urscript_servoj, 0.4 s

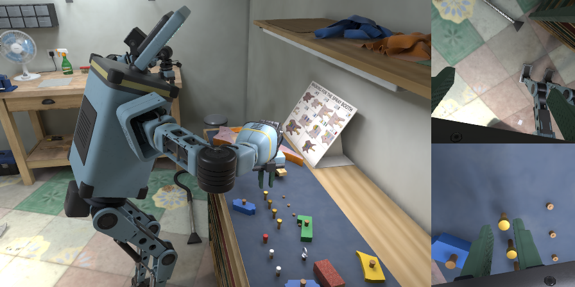R joints 125 89 -106 120 87 -87 -36, 369 -454 80, 1 -1 -100, 92 -38 1, 25. L joints 137 83 -98 121 -80 101 -142, 374 415 191, 1 0 -100, -2 -100 0, 110. Torso joints 434. Base. Camera -233 -1136 711, 45 77 -46, 86 -51 -2
servoj([2.1888, 1.5565, -1.8468, 2.0996, 1.5266, -1.5103, -0.6332]) # right
rq_move(198) # right
servoj([2.3972, 1.4549, -1.7189, 2.1143, -1.3978, 1.7633, -2.4855]) # left
rq_move(0) # left
set_torso([0.434])
set_base([0.000, 0.000, 0.0000])

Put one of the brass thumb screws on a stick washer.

servoj([2.1779, 1.5607, -1.8514, 2.0940, 1.5170, -1.4980, -0.6393]) # right
set_base([0.000, 0.000, -0.0001])
